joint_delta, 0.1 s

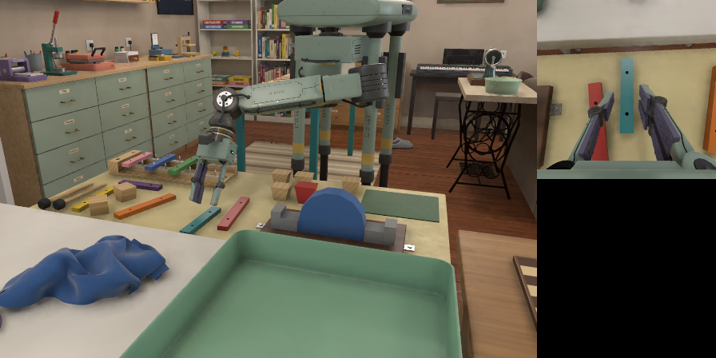R joints -50 102 94 115 114 73 -80, 801 -35 61, 54 8 -84, 15 -99 0, 40. Torso joints 577. Base. Camera 1585 623 471, -80 -49 -34, -52 86 0

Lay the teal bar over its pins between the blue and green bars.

R506494508492508496500500 B500500500
